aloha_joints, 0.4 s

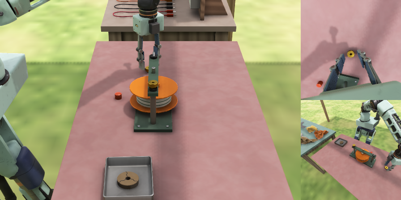R joints -39 68 27 59 -30 59 -59, 432 511 42, 1 0 -100, 81 58 1, 49. Torso joints 395. Base. Camera 570 -1074 805, -7 86 -50, 100 8 -1
[-0.678, 1.185, 0.477, 1.038, -0.526, 1.022, -1.031, 0.36, 0.395, 0.000, 0.000, 0.000]

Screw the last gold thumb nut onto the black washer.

[-0.682, 1.212, 0.470, 1.033, -0.532, 0.998, -1.029, 0.36, 0.395, 0.000, 0.000, 0.000]
